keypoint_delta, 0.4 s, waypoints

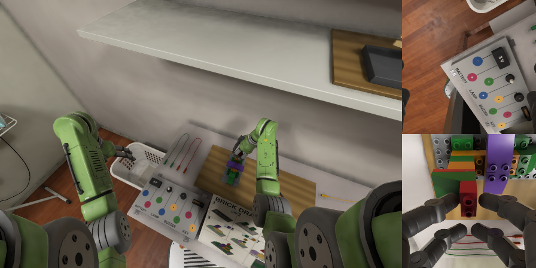R 193 761 425, -29 95 11, -37 -1 -93, 19, tips 19 -17 145, 18 18 146, -18 9 146, -18 -10 146. L -357 617 286, 0 100 0, 81 0 58, 126, tips 18 74 147, 18 -74 147, -18 -74 147, -18 74 147. Base. Camera 900, 0 81 58, 100 0 0

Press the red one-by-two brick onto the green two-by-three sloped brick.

R505479495514501536485500464t500481501i500518501m500526500r500475500 L500500500 B500500500
